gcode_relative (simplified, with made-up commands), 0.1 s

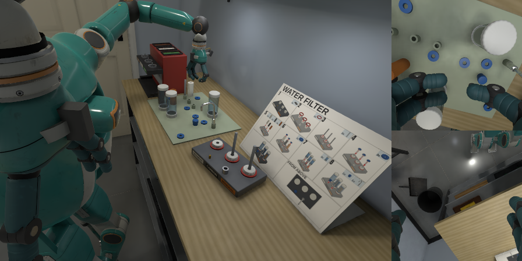R 260 -319 350, 0 0 -100, 0 100 0, 126, tips 0 -75 146, 12 74 147, -12 74 147. L 387 513 183, 1 0 -100, 65 -76 1, 21, tips 0 20 130, 12 -19 131, -12 -18 131. Base. Camera 398 -478 571, -1 83 -56, 100 4 5

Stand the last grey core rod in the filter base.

T2 G91 G1 X-10.2 Y24.3 Z-1.5 A0.1 B0.1 C3.9 S20.8
